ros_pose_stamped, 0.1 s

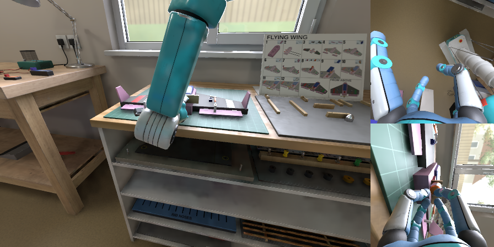R 554 -313 50, 71 -69 -15, -42 -58 70, 16, tips 0 -15 123, 15 0 123, 0 14 123, -15 0 123. L 397 254 195, 0 0 -100, 24 -97 0, 26, tips 0 20 123, 96 0 108, 0 -19 123, -93 0 111. Base. Head -36 28. Camera 151 -53 233, 72 -52 -46, -58 -81 0
right_pose: {position: {x: 0.5540, y: -0.3125, z: 0.0501}, orientation: {x: 0.757, y: 0.004, z: 0.466, w: 0.459}}
right_gripper: {position: 0.0157}
right_thumb: {thumb_x: 0.0000, thumb_y: -0.0148, thumb_z: 0.1234}
right_index: {index_x: 0.0147, index_y: 0.0000, index_z: 0.1231}
right_middle: {middle_x: 0.0000, middle_y: 0.0144, middle_z: 0.1233}
right_ring: {ring_x: -0.0147, ring_y: 0.0000, ring_z: 0.1232}
left_pose: {position: {x: 0.3972, y: 0.2536, z: 0.1953}, orientation: {x: 0.993, y: 0.121, z: -0.001, w: 0.001}}
left_gripper: {position: 0.0260}
left_thumb: {thumb_x: 0.0000, thumb_y: 0.0199, thumb_z: 0.1232}
left_index: {index_x: 0.0959, index_y: 0.0000, index_z: 0.1084}
left_middle: {middle_x: 0.0000, middle_y: -0.0195, middle_z: 0.1233}
left_ring: {ring_x: -0.0931, ring_y: 0.0000, ring_z: 0.1113}
base: {forward: 0.0000, left: 0.0000, turn_left: 0.000}
head: {pan: -0.621, tilt: 0.481}

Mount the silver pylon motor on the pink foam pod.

right_pose: {position: {x: 0.5590, y: -0.3177, z: 0.0502}, orientation: {x: 0.757, y: 0.004, z: 0.466, w: 0.458}}
right_gripper: {position: 0.0158}
right_thumb: {thumb_x: 0.0000, thumb_y: -0.0149, thumb_z: 0.1234}
right_index: {index_x: 0.0146, index_y: 0.0000, index_z: 0.1235}
right_middle: {middle_x: 0.0000, middle_y: 0.0145, middle_z: 0.1233}
right_ring: {ring_x: -0.0151, ring_y: 0.0000, ring_z: 0.1234}
left_pose: {position: {x: 0.3972, y: 0.2533, z: 0.1958}, orientation: {x: 0.993, y: 0.121, z: -0.001, w: 0.001}}
left_gripper: {position: 0.0256}
left_thumb: {thumb_x: 0.0000, thumb_y: 0.0200, thumb_z: 0.1232}
left_middle: {middle_x: 0.0000, middle_y: -0.0196, middle_z: 0.1233}
left_ring: {ring_x: -0.0964, ring_y: 0.0000, ring_z: 0.1081}
base: {forward: 0.0002, left: 0.0000, turn_left: 0.000}
head: {pan: -0.619, tilt: 0.481}
